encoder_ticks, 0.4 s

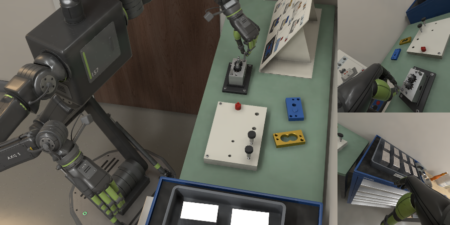R joints 13 83 9 125 76 -82 34, 400 -374 204, 0 0 -100, 100 0 0, 96, tips 15 -12 123, 21 106 124, 4 106 125, -13 107 122, -28 104 102. L joints 99 97 -102 122 75 -51 19, 403 395 105, 3 0 -100, -98 18 -3, 0, tips 16 -39 124, 16 -57 125, 7 -45 63, -10 -43 56, -22 -42 51. Torso joints 418. Base. Camera 1031 -796 1302, -44 51 -74, 82 57 -10
2196,2990,2155,3469,2914,1116,2433,96,15,-12,123,21,106,124,4,106,125,-13,107,122,-28,104,102,3177,3149,883,3434,2905,1473,2266,0,16,-39,124,16,-57,125,7,-45,63,-10,-43,56,-22,-42,51,418,0,0,2048

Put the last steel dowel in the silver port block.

2196,2990,2155,3469,2914,1116,2433,96,15,-12,123,21,106,124,4,106,125,-13,107,122,-28,104,102,3171,3159,878,3438,2904,1488,2262,0,17,-49,121,18,-48,121,7,-45,63,-11,-42,56,-21,-41,51,418,0,0,2048
